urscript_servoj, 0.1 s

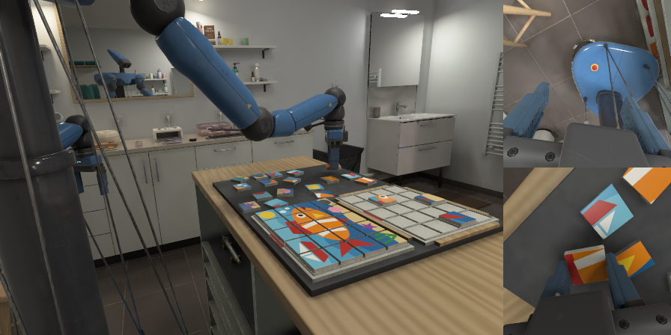R joints 43 35 71 0 -106 41, 487 -595 920, 0 -1 -100, -99 -10 0, 47. L joints 1 -32 140 0 -109 -1, 235 217 881, 0 0 -100, 0 -100 0, 94. Torso joints 702. Base. Camera -527 -567 1172, 94 25 -25, 25 -97 -6
servoj([0.7485, 0.6146, 1.2368, -0.0042, -1.8447, 0.7178]) # right
rq_move(128) # right
servoj([0.0153, -0.5500, 2.4473, 0.0039, -1.8973, -0.0152]) # left
rq_move(0) # left
set_torso([0.702])
set_base([0.000, 0.000, 0.0000])

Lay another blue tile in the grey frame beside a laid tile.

servoj([0.8392, 0.5579, 1.3554, -0.0171, -1.8983, 0.2901]) # right
rq_move(158) # right
servoj([0.0153, -0.5511, 2.4480, 0.0039, -1.8965, -0.0152]) # left
set_base([0.000, 0.000, -0.0004])
